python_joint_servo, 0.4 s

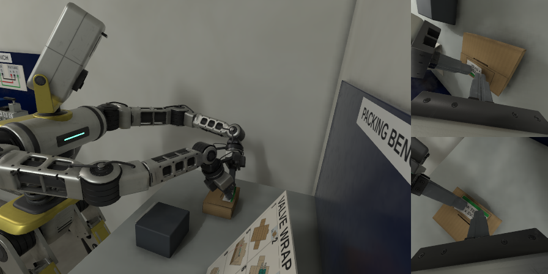R joints 82 -13 -80 48 -109 62 11, 566 184 924, 34 40 -85, 77 -64 0, 0. L joints 86 49 -89 68 -57 69 -166, 563 235 929, 13 -61 -78, 0 79 -62, 0. Torso joints 370. Base. Camera 700 -525 1382, -29 90 -33, 94 33 5
right.servo_j([1.439, -0.219, -1.405, 0.839, -1.897, 1.083, 0.187])
right.gripper.move(0.000)
left.servo_j([1.493, 0.864, -1.547, 1.190, -0.989, 1.207, -2.900])
left.gripper.move(0.000)
torso.move(0.370)
base.move(0.000, 0.000, 0.000)

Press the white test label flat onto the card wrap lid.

right.servo_j([1.431, -0.222, -1.409, 0.833, -1.901, 1.072, 0.184])
left.servo_j([1.492, 0.864, -1.547, 1.190, -0.990, 1.205, -2.901])
left.gripper.move(0.015)
